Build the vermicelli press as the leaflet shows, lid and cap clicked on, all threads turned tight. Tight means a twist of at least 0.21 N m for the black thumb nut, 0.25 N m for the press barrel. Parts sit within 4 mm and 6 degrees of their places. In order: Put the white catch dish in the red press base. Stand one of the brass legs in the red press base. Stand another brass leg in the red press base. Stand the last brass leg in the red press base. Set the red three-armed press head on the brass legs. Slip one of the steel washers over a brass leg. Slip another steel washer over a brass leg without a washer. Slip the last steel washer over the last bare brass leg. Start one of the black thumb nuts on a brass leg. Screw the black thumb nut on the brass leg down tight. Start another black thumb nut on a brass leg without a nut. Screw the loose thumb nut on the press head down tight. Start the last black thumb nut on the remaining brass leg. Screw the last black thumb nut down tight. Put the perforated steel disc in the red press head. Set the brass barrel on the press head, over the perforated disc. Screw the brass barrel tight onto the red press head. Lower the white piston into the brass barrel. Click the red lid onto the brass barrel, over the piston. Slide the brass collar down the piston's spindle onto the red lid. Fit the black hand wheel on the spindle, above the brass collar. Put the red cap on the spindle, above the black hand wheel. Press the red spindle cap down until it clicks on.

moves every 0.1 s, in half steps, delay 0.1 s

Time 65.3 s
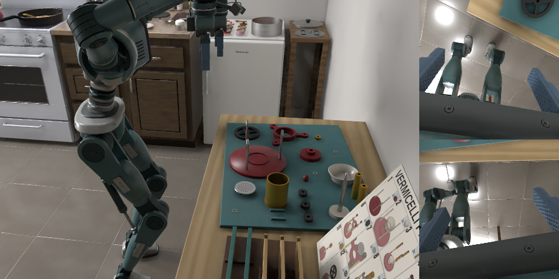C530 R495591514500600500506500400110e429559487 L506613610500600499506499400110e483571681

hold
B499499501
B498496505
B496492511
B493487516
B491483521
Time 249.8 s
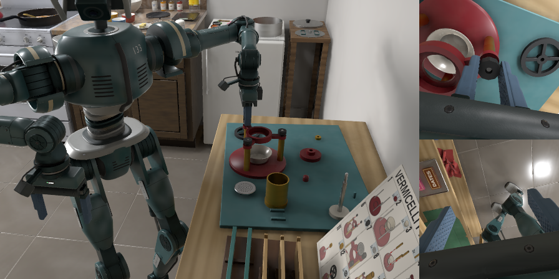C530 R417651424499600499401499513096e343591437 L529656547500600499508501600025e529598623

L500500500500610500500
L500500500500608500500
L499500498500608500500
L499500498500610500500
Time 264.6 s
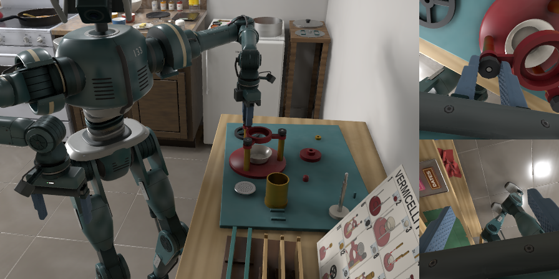C530 R417651424499600499401499513096e343592437 L530656547500600499514499401026e529597623

L497498499500612500500
L497498499500610500500
L497498499500610500500
L498498501500612500500
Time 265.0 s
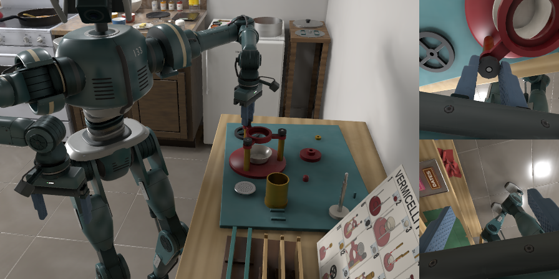C530 R417651424499600499401499513096e343592437 L529656547500600499437499422026e529597623

L498498501500602500510
L498498501500564500509
L500498500500524500500
L500500500
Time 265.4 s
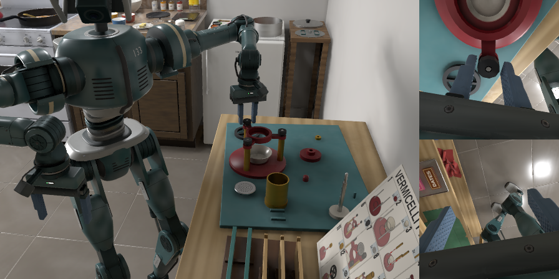C530 R417651424499600499401499513096e343592437 L529656547500600498402500480035e529597623

hold
hold
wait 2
L500500500500454500500
L500500500500406500500
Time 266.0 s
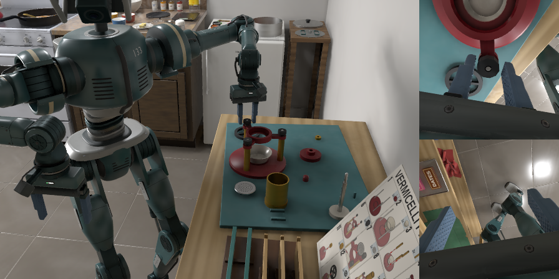C530 R417651424499600499401499513096e343592437 L529656547500600499402500482035e529597623

L500500500500390500500
L500500500500390500500
L500500500500390500500
L500500500500388500500
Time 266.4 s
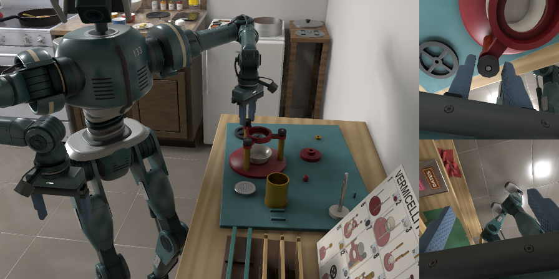C530 R417651424499600499401499513096e343592437 L529656547500600499440499420035e529597623

L500500500500390500500
L500500500500388500500
L500500500500388500500
L500500500498390501500
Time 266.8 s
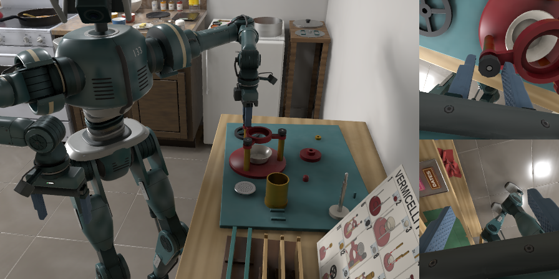C530 R417651424499600499401499513096e343592437 L529656547500600499519499402035e529597623

L500500500498390501500
L500500500500388500500
L502500499500390500500
L500500500500390500500
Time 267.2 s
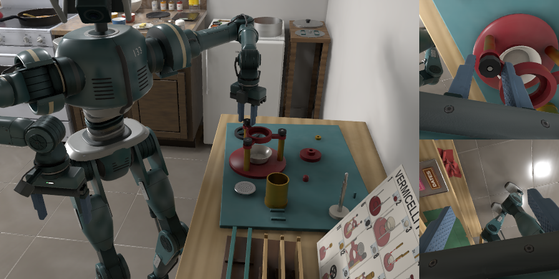C530 R417651424499600499401499513096e343592437 L529656547500600499586499448035e529597623

L500500500500390500500
L500500500500390500500
L500500500500388500500
L500500500500388500500
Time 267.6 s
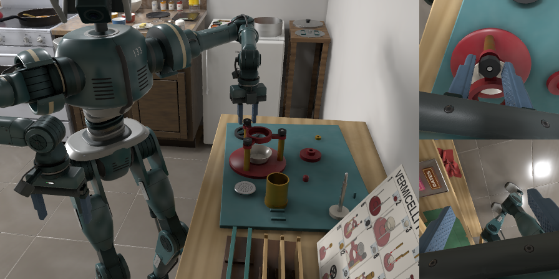C530 R417651424499600499401499513096e343592437 L529656547500600499596500528035e529597623

L500500500500388500500
L500500500500388500500
L500500500500388500500
L500500500500396500465
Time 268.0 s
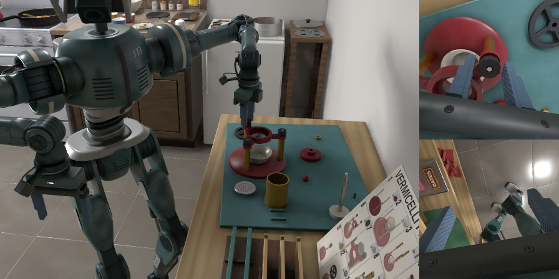C530 R417651424499600499401499513096e343592437 L529656547500600499544501590035e529597623

L500500500500434500500
L500500500500484500500
L500500500500542500500
L500500500500586500500
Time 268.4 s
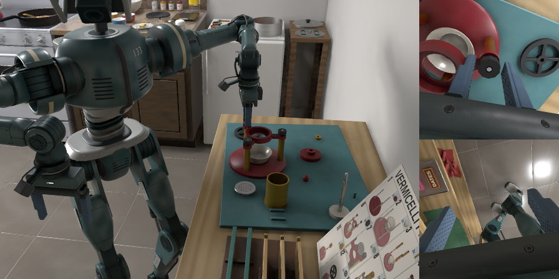C530 R417651424499600499401499513096e343592437 L529656547500600499497501600035e529597623

L500500500500606500500
L500500500500610500500
L500500500500612500500
L499500498500612500500
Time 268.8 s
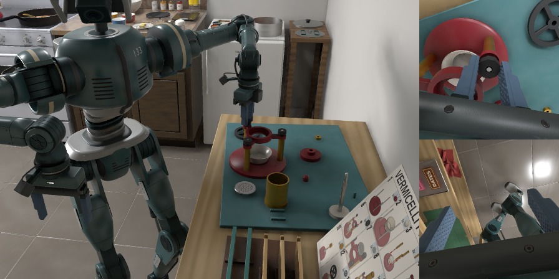C530 R417651424499600499401499513096e343592437 L529656548500600499564501577026e529597623

L499500498500610500500
L499500498500610500500
L499500498500612500500
L499498498500610500500
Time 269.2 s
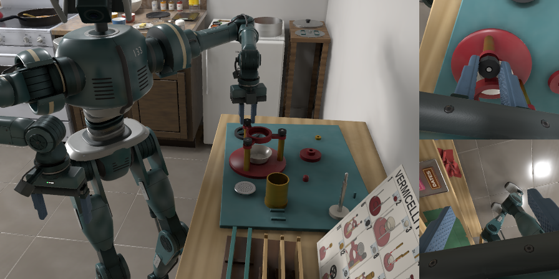C530 R417651424499600499401499513096e343592437 L529656548500600499600500504026e529596623

L499498498500612500500
L499498498500610500500
L499498498500610500500
L497498499500610500500
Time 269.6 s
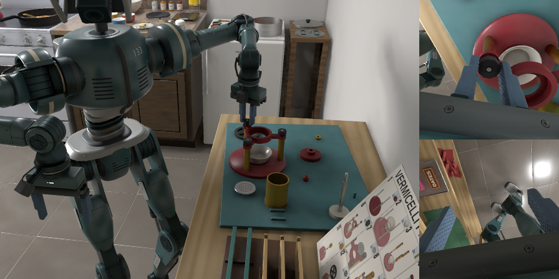C530 R417651424499600499401499513096e343592437 L530656548500600499571499429026e529596623

L497498499500610500500
L497498499500612500500
L500498500500614500500
L502500499500612500500
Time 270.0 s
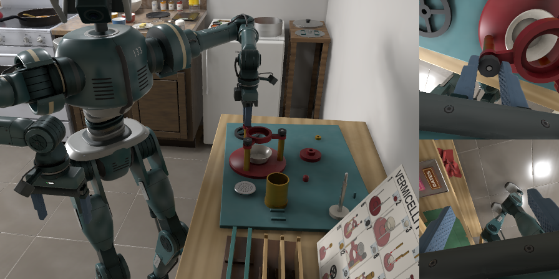C530 R417651424499600499401499513096e343592437 L529656547500600499497499400027e529596623

L502500499500612500500
L499500498500606500500
L500500500500568500500
L500500500498526501500
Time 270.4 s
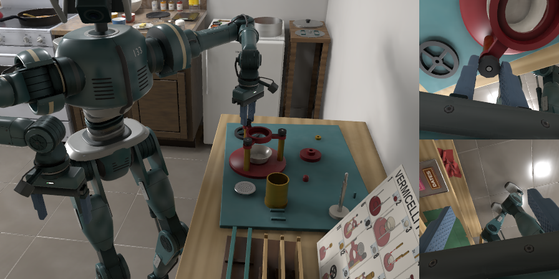C530 R417651424499600499401499513096e343592437 L529656547500600499426500433027e529597623

hold
L500500500500502500500
hold
hold
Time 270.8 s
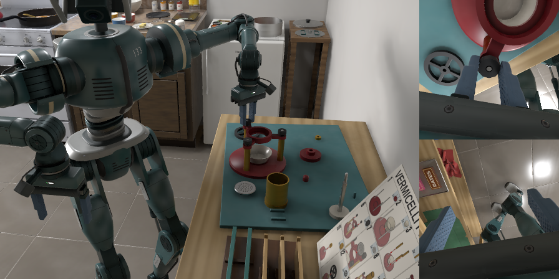C530 R417651424499600499401499513096e343592437 L529656547500600499419499441026e529596623

L499500498500538500500
L500500500500572500500
L500500500500554500500
L498500501
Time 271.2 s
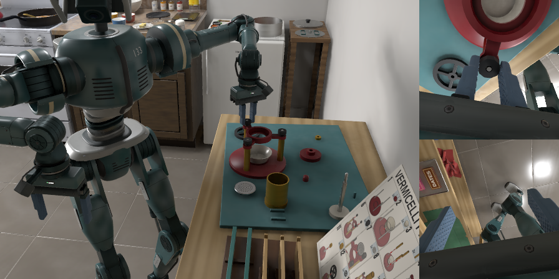C530 R417651424499600499401499513096e343592437 L530656547500600499407499464026e529596623

hold
hold
L498500501500504500510
L498500501500504500509
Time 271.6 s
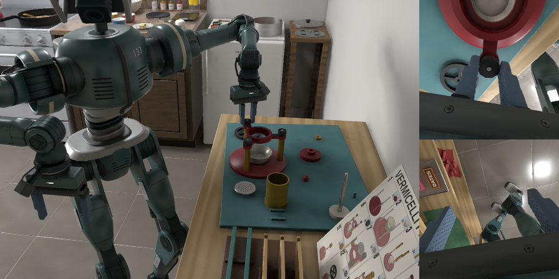C530 R417651424499600499401499513096e343592437 L529656547500600499404500471025e529596623

hold
hold
hold
hold
Re500488500 L501478497e503488501
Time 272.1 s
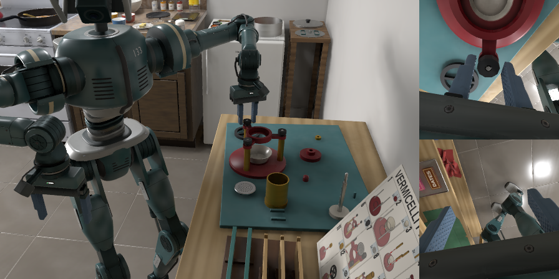C530 R417651424499600499401499513096e343592437 L529656547500600499404500473034e529596623

L500458491500498500540
L497464465500494500540
L496480437500492500540e545618422
L495492414500488500537e546608391
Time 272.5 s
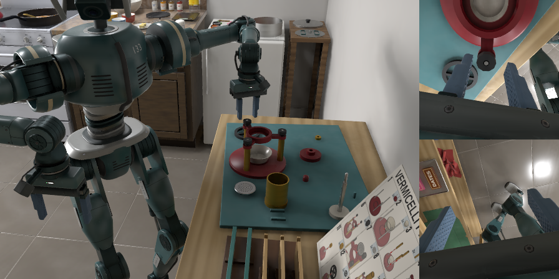C530 R417651425499600499401499513096e343590437 L529649544500600499404500471047e532601620

L492498400500486500500e541572376
L489506395500486500500e532538377
L488510393499486498500e525510389
L489516395499486498500e518492398
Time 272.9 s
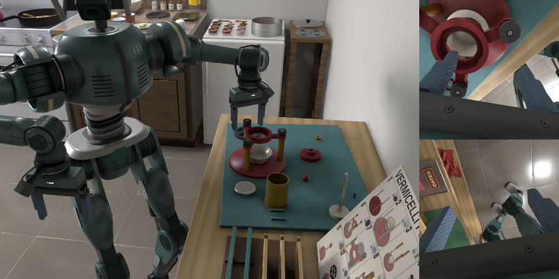C530 R417651424499600499401499513096e343590437 L527649524499600499408499462083e540618595

L492522396500486500500e512484403
L494534404498486501500e501496413
L493550411497486499500e493516427
L493572436497486499500
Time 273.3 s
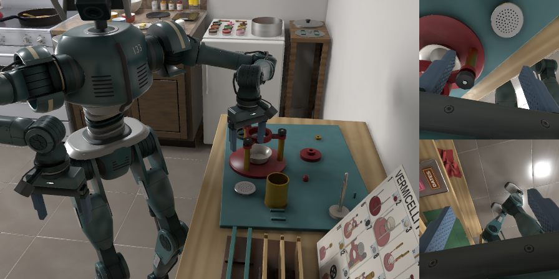C530 R417651424499600499401499513096e343590437 L525653501500600500412500452084e543617573

L496592463498488501500
L500584487498492501500
L499566498
L498538501
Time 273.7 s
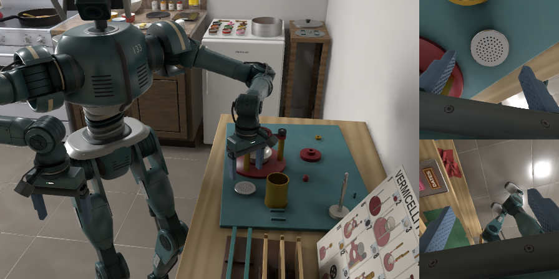C530 R417651424499600499401499513096e343590437 L524670492500600499417500445084e540624565

hold
hold
hold
hold
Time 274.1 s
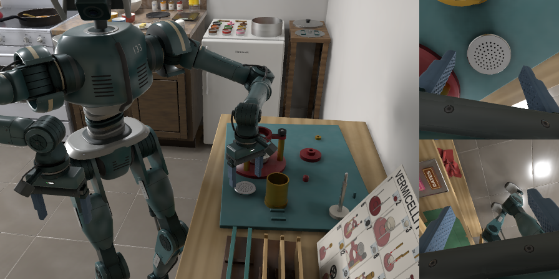C530 R417651424499600499401499513096e343590437 L524675492500600499417499445084e540625566

L502518499
L502534499
L500536500
L500528500
